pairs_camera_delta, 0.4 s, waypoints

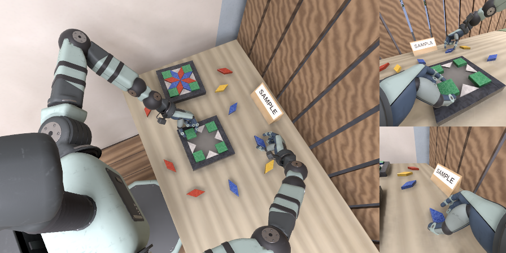R 291 59 922, -55 -2 83, 51 -80 32, 31, tips 13 9 104, 13 69 105, 5 36 62, -8 34 55. L 3 24 917, 26 85 47, -92 36 -14, 23, tips 13 -14 104, 13 -61 105, 5 -38 52, -8 -35 47. Base. Camera 906, 0 -37 -93

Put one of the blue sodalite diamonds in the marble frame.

R: position x=+0 y=+0 z=-1 grip=-1 thumb thumb_x=+0 thumb_y=+0 thumb_z=+0 middle middle_x=+0 middle_y=+0 middle_z=-1 ring ring_x=+0 ring_y=+0 ring_z=+0 | L: position x=+2 y=+0 z=+0 grip=-15 thumb thumb_x=+0 thumb_y=-12 thumb_z=-2 index index_x=+1 index_y=+11 index_z=-2 middle middle_x=+0 middle_y=+0 middle_z=+0 ring ring_x=+0 ring_y=+0 ring_z=+0 | base forward=+0 left=+0 turn_left=+0.0
